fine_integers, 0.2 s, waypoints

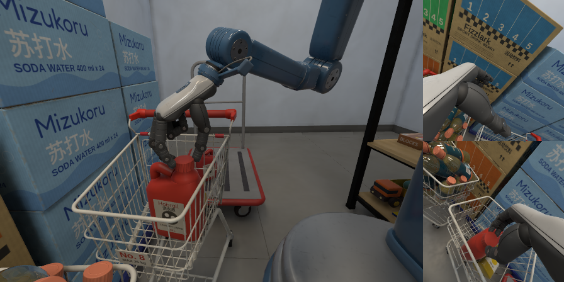R 518 -75 608, 0 -1 -100, 95 30 -1, 39, tips 20 37 176, 34 98 178, 8 97 176, -14 61 80, -31 60 72. L 594 204 957, 41 -80 -44, -88 -48 5, 136, tips 21 15 175, 30 -148 177, 6 -149 178, -18 -150 173, -40 -147 146. Camera 418 355 810, 7 -93 -35, -100 -6 -3
51789,-7482,60815,18574,25314,-164,3917,1986,3686,17570,3364,9774,17785,840,9692,17649,-1432,6062,7953,-3131,5951,7234,59407,20388,95746,19666,-11280,11861,13630,2131,1546,17529,2993,-14849,17697,563,-14903,17791,-1781,-14992,17261,-3988,-14705,14585

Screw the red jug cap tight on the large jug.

51730,-7623,60337,18681,25252,-258,2399,2846,6995,16559,3034,7857,17281,815,8449,17251,-1479,6030,7963,-3042,5858,7298,59427,20373,95723,19677,-11287,11862,13630,2128,1542,17530,2995,-14843,17699,563,-14896,17792,-1783,-14992,17261,-3989,-14701,14587
